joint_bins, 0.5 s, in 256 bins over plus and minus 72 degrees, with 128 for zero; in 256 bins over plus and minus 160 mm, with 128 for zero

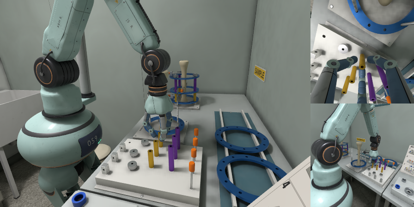R joints 4 24 121 1 30 -4, 408 -29 48, 0 0 -100, 100 -1 0, 28, tips 0 -22 147, 19 11 147, -19 11 147. Torso joints 313. Base. Camera 560 -535 349, -29 90 -33, 96 29 -6

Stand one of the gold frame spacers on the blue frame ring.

128 128 128 128 128 128 30 128 133 128 125 125 128 131 126 128 128 128 128 128
